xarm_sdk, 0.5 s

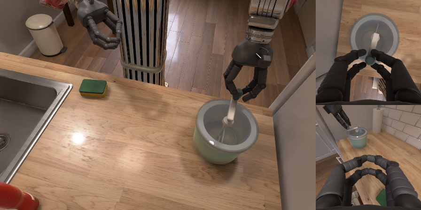R 448 50 232, 47 75 -46, 85 -53 0, 0, tips 18 -7 142, 18 2 142, -18 5 141, -18 -5 142. L 512 444 191, 37 4 -93, 12 -99 0, 9, tips 19 12 146, 18 -13 147, -18 -12 147, -18 13 147. Camera 926 296 632, -57 -12 -81, -24 97 3
right.set_servo_cartesian([447.8, 50.5, 232.0, 179.7, -62.4, 58.0])
right.set_gripper_position(0)
right.move_thumb(18.4, -7.2, 142.3)
right.move_index(18.4, 2.1, 142.3)
right.move_middle(-18.4, 4.6, 141.0)
right.move_ring(-18.4, -4.7, 141.5)
left.set_servo_cartesian([511.8, 443.8, 191.4, 180.0, -21.9, 7.0])
left.set_gripper_position(62)
left.move_thumb(18.9, 12.3, 146.4)
left.move_index(18.4, -12.9, 146.7)
left.move_middle(-18.4, -12.5, 146.6)
left.move_ring(-18.4, 13.4, 146.8)

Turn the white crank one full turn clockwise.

right.set_servo_cartesian([448.1, 50.6, 231.8, 179.7, -62.4, 58.0])
right.set_gripper_position(36)
right.move_thumb(18.4, -13.2, 144.5)
right.move_index(18.4, 8.4, 145.6)
right.move_middle(-18.4, 10.3, 144.5)
right.move_ring(-18.4, -10.2, 145.1)
left.set_servo_cartesian([512.6, 443.9, 191.8, 180.0, -21.9, 7.0])
left.set_gripper_position(172)
left.move_thumb(17.8, 21.3, 146.4)
left.move_index(18.4, -20.0, 146.8)
left.move_middle(-18.4, -19.6, 146.7)
left.move_ring(-18.4, 23.2, 146.3)
